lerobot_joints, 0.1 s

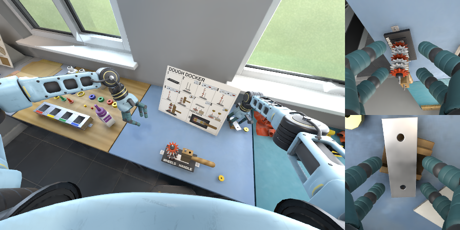R joints 63 29 -90 28 91 -63 -108, 565 -375 27, -1 0 -100, -29 96 0, 44, tips 18 -31 131, 19 30 131, -19 31 131, -19 -31 131. L joints 94 57 -110 103 -66 68 7, 423 181 220, -21 -37 -91, 87 -50 1, 35, tips 18 25 132, 19 -26 131, -19 -26 131, -19 26 131. Torso joints 816. Base. Camera 125 5 704, 56 4 -83, 6 -100 0
{"right_j1.pos": 62.8, "right_j2.pos": 28.9, "right_j3.pos": -90.5, "right_j4.pos": 28.1, "right_j5.pos": 91.0, "right_j6.pos": -62.8, "right_j7.pos": -107.6, "right_grip.pos": 40, "right_thumb_x.pos": 18.2, "right_thumb_y.pos": -30.6, "right_thumb_z.pos": 131.5, "right_index_x.pos": 18.6, "right_index_y.pos": 29.9, "right_index_z.pos": 130.5, "right_middle_x.pos": -18.6, "right_middle_y.pos": 30.7, "right_middle_z.pos": 131.2, "right_ring_x.pos": -18.6, "right_ring_y.pos": -30.7, "right_ring_z.pos": 131.1, "left_j1.pos": 94.5, "left_j2.pos": 56.9, "left_j3.pos": -110.0, "left_j4.pos": 102.9, "left_j5.pos": -65.5, "left_j6.pos": 68.1, "left_j7.pos": 7.3, "left_grip.pos": 32, "left_thumb_x.pos": 18.3, "left_thumb_y.pos": 25.3, "left_thumb_z.pos": 131.6, "left_index_x.pos": 18.6, "left_index_y.pos": -26.1, "left_index_z.pos": 131.3, "left_middle_x.pos": -18.6, "left_middle_y.pos": -25.8, "left_middle_z.pos": 131.4, "left_ring_x.pos": -18.6, "left_ring_y.pos": 25.8, "left_ring_z.pos": 131.4, "t1.pos": 815.7, "forward.pos": 0.0, "left.pos": 0.0, "turn_left.pos": 0.0}

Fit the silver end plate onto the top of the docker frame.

{"right_j1.pos": 62.3, "right_j2.pos": 28.2, "right_j3.pos": -90.3, "right_j4.pos": 27.0, "right_j5.pos": 90.6, "right_j6.pos": -61.9, "right_j7.pos": -102.5, "right_grip.pos": 42, "right_thumb_x.pos": 18.2, "right_thumb_y.pos": -30.4, "right_thumb_z.pos": 131.5, "right_index_x.pos": 18.6, "right_index_y.pos": 31.7, "right_index_z.pos": 131.6, "right_middle_x.pos": -18.6, "right_middle_y.pos": 30.6, "right_middle_z.pos": 131.2, "right_ring_x.pos": -18.6, "right_ring_y.pos": -30.6, "right_ring_z.pos": 131.2, "left_j1.pos": 94.4, "left_j2.pos": 56.7, "left_j3.pos": -109.9, "left_j4.pos": 102.7, "left_j5.pos": -65.5, "left_j6.pos": 68.2, "left_j7.pos": 7.3, "left_grip.pos": 31, "left_thumb_x.pos": 18.3, "left_thumb_y.pos": 25.3, "left_thumb_z.pos": 131.7, "left_index_x.pos": 18.6, "left_index_y.pos": -26.7, "left_index_z.pos": 131.4, "left_middle_x.pos": -18.6, "left_middle_y.pos": -25.8, "left_middle_z.pos": 131.5, "left_ring_x.pos": -18.6, "left_ring_y.pos": 25.8, "left_ring_z.pos": 131.5, "t1.pos": 815.4, "forward.pos": 0.0, "left.pos": 0.0, "turn_left.pos": 0.0}
